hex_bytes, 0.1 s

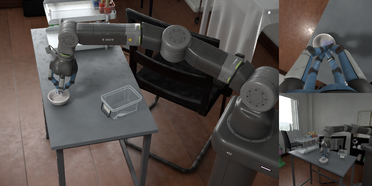R -233 988 1191, -18 98 5, 98 18 6, 0, tips 0 -7 146, 10 -2 145, -2 7 146, -11 2 146. Camera 1061, 5 64 77, 100 -7 0

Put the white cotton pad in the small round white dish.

801800800800800800FFF800800800800800800800800800800800800
